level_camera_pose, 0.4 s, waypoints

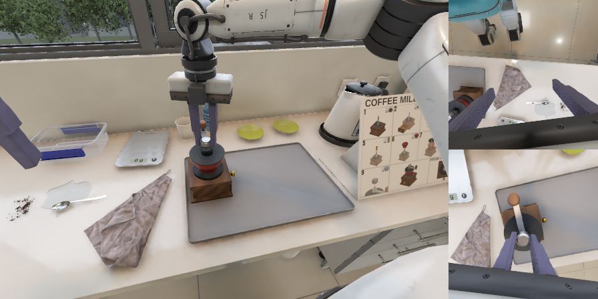R -48 282 377, 0 100 0, 99 0 -16, 29. L -290 135 125, 0 100 0, -91 0 -41, 128. Base. Camera 466, 0 64 77, 100 0 0
R488571344500600500599500484029 L427534281500600500409500459128 B500500500

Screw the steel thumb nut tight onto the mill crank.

R488570344500600500550500414000
